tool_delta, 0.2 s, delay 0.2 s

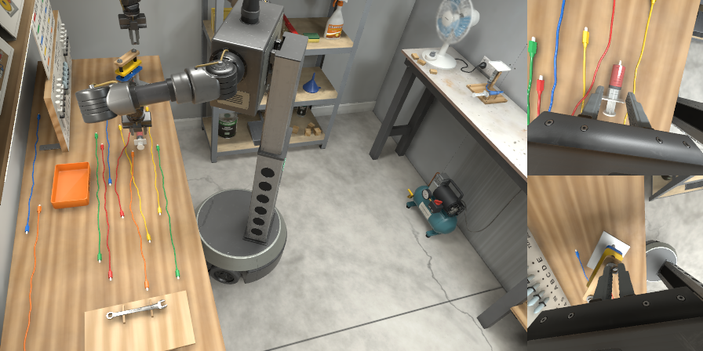R -472 961 1666, -1 100 0, 94 1 34, 12. L -389 1138 1258, -9 94 33, 97 0 25, 40. Base. Camera 2050, 9 73 68, 99 -12 0

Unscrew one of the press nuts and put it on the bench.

R544545510500500590495 L516500452500500500500 B500500500
